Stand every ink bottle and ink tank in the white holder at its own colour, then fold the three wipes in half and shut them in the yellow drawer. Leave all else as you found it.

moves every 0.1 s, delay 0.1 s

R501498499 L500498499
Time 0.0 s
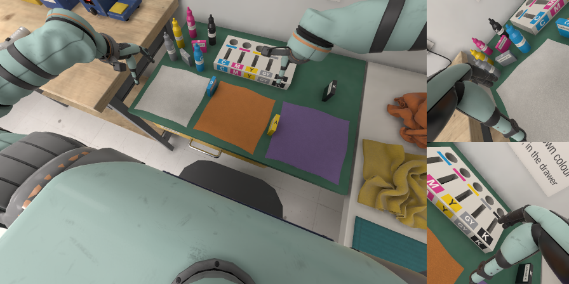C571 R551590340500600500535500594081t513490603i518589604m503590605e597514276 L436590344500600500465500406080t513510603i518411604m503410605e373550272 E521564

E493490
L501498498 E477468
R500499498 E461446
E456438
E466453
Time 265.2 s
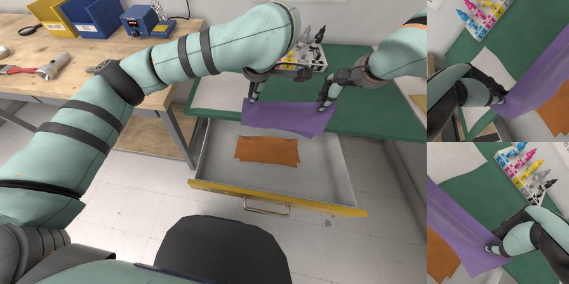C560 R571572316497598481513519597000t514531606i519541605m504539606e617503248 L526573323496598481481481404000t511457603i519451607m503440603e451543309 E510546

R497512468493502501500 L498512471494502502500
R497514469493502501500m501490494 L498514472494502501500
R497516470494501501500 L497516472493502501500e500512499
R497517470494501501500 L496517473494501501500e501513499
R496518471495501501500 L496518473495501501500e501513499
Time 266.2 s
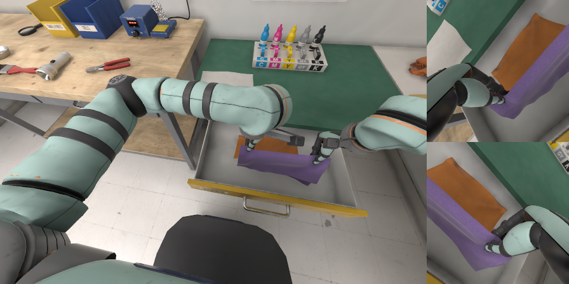C560 R569592287493593464517536592000t514532605i519542605m503538605e623509242 L524592296492593466479464409000t510456603i519451607m503440603e451551308 E510546

R497521487499500500500 L497520487499500500500
R497513491 L498513492
R499505495 L498506496
hold
hold
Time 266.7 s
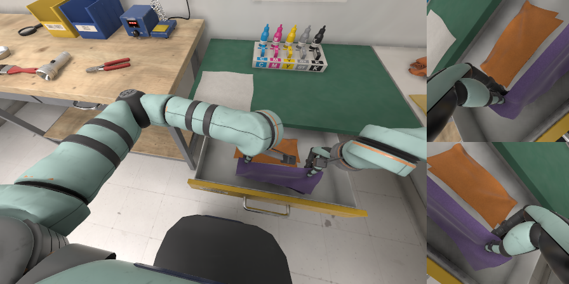C559 R568602282493593463516537591000t514532605i519542605m503538605e623513245 L523602290492593464479463410000t510456603i519451607m503440603e451560307 E510546

hold
hold
hold
hold
hold
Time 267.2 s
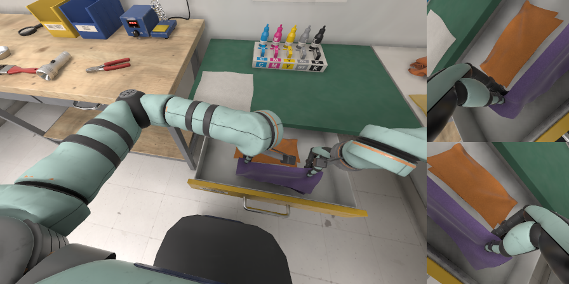C559 R568602282493593463516537591000t514532605i519542605m503538605e623513245 L523602290492593464479463410000t510456603i519451607m503440603e451560307 E510546

hold
hold
hold
hold
R500500504501500499500 L499500504
R500503509 L500502509501501500500
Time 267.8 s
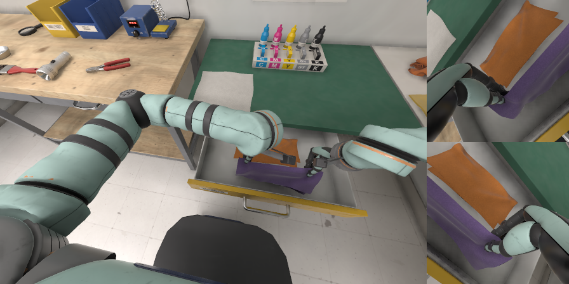C559 R568602282493593463516537591000t514532605i519542605m503538605e623513245 L523602290492593464479463410000t510456603i519451607m503440603e451560307 E510546

R500505513502500499500e493500513 L501504513503500499500
R501505515503500499500 L501505515503500499500
R502505516504500499500 L501506515503500499500
R502506516504500499500 L501506515504500499500
R502508515505500499500 L501507515505500499500e497514495
